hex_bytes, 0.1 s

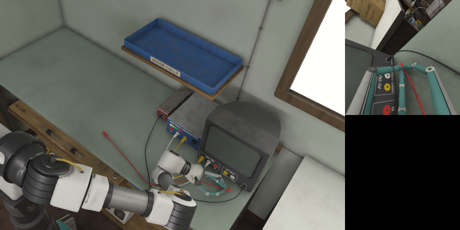R 327 1260 716, 85 51 -11, -50 86 7, 4, tips 0 -8 198, 8 3 198, -8 2 198. Base. Camera 1283, 6 74 67, 100 -8 0

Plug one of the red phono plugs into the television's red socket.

8007D07C8800800800FFF800800800800800800800800800800800800
